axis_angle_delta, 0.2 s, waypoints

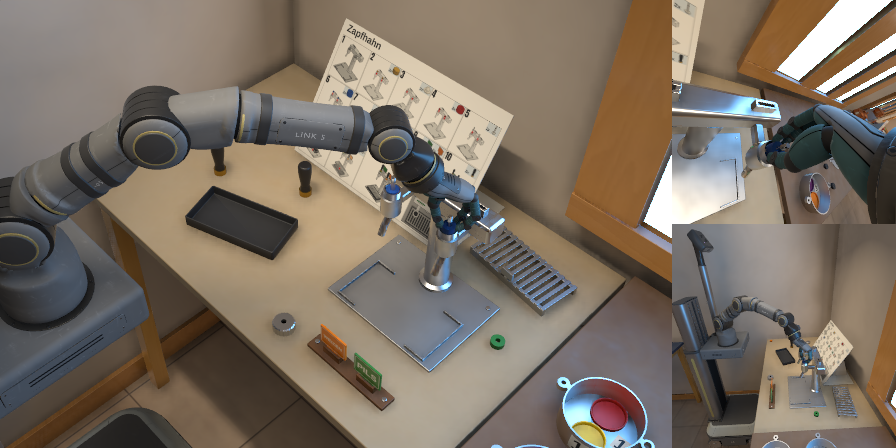R 563 -384 263, 0 0 -100, 70 -72 0, 14, tips 13 25 105, 20 50 106, 6 53 105. Base. Camera -179 -879 1198, 48 48 -73, 72 -70 1

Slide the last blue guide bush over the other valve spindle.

position: 0.1 0.1 0.0; rotation: -0.98 0.14 -0.15 0.4; gripper: 0.1; thumb: 0.0 0.6 -0.1; index: 0.0 -0.2 -0.1; middle: 0.0 -0.1 0.0
base: -0.1 0.0 0.0
